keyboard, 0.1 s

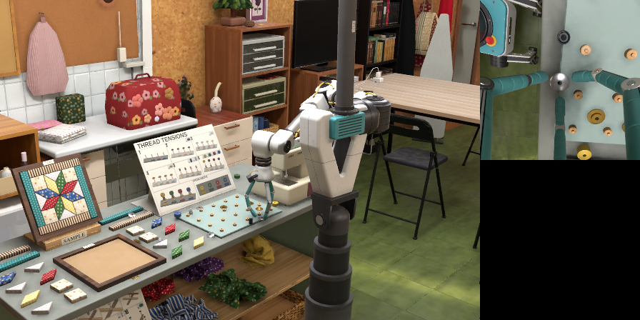R 94 930 2096, 0 100 0, -36 0 93, 38, tips 0 -26 199, 22 13 199, -22 13 199. Base. Camera 1717, 0 32 95, 100 -1 0

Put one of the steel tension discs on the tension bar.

> f1
